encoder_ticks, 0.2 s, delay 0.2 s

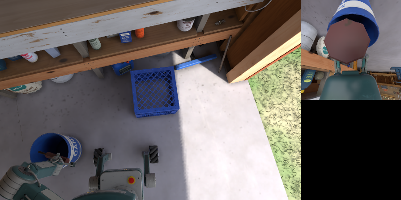R joints -53 80 102 -6 -23 -18, 288 376 484, 18 31 -93, -97 23 -11, 35. Base. Camera 354 -182 1851, 19 -2 -98, -5 -100 1
1440,2964,3203,1975,1785,1842,35,0,0,2048

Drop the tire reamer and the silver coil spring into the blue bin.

1430,3055,2990,1832,2031,1699,25,0,0,2048
